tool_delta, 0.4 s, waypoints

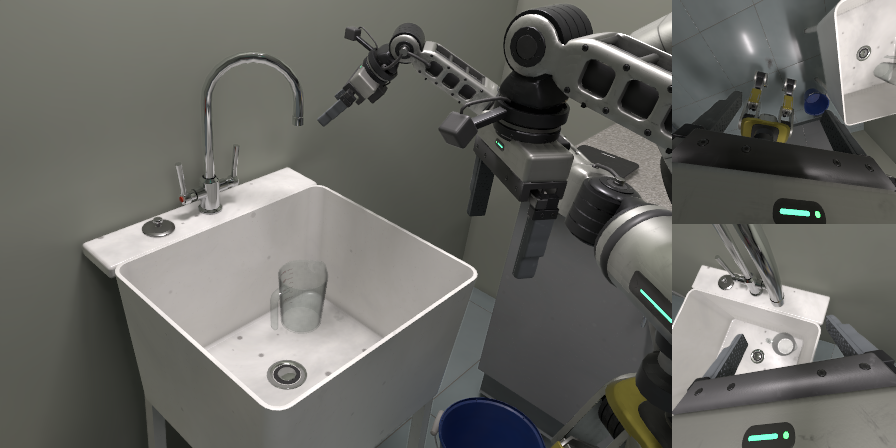R 29 490 1240, -62 75 24, 28 -7 96, 110. L 203 359 575, 0 100 0, -22 0 98, 110. Camera 1604, 4 53 85, 100 -7 0

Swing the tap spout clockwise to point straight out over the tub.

R523493510494507518500 L500500500
